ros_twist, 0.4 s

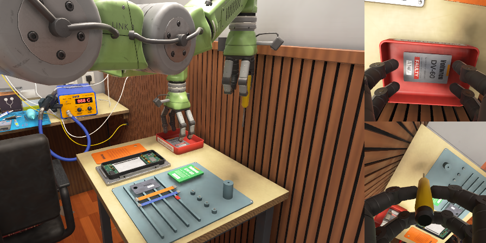R 628 -86 1061, 0 0 -100, -89 -46 0, 11, tips 19 -14 130, 18 13 131, -18 6 130, -18 -6 130. L 663 192 870, -1 1 -100, 7 100 0, 74, tips 19 45 147, 18 -45 147, -18 -46 147, -18 45 147. Base. Camera 116 -478 1218, 61 72 -34, 76 -65 0

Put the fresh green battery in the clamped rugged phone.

right_twist: {linear: {x: -0.001, y: 0.001, z: 0.000}, angular: {x: 0.00, y: 0.00, z: 0.00}}
right_gripper: {position: 0.000}
right_thumb: {thumb_x: 0.000, thumb_y: 0.000, thumb_z: 0.000}
right_index: {index_x: 0.000, index_y: 0.000, index_z: 0.000}
right_middle: {middle_x: 0.000, middle_y: 0.000, middle_z: 0.000}
right_ring: {ring_x: 0.000, ring_y: 0.000, ring_z: 0.000}
left_twist: {linear: {x: -0.088, y: -0.144, z: 0.037}, angular: {x: 0.01, y: -0.02, z: 1.39}}
left_gripper: {position: 0.074}
left_thumb: {thumb_x: 0.000, thumb_y: 0.000, thumb_z: 0.000}
left_index: {index_x: 0.000, index_y: 0.000, index_z: 0.000}
left_middle: {middle_x: 0.000, middle_y: 0.000, middle_z: 0.000}
left_ring: {ring_x: 0.000, ring_y: 0.000, ring_z: 0.000}
cmd_vel: {linear: {x: 0.000, y: 0.000}, angular: {z: 0.000}}
